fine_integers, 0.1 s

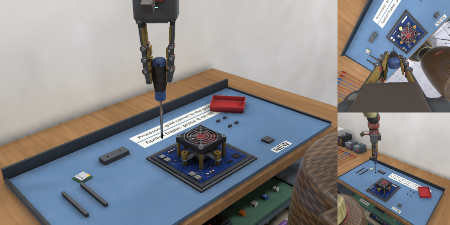R 474 238 278, 0 1 -100, -58 -81 -1, 31. Camera -304 622 596, 80 -41 -43, -48 -88 -4
47371,23835,27797,-29824,9624,12,3077

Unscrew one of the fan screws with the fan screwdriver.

46068,21920,27829,-26977,15975,-9,2157
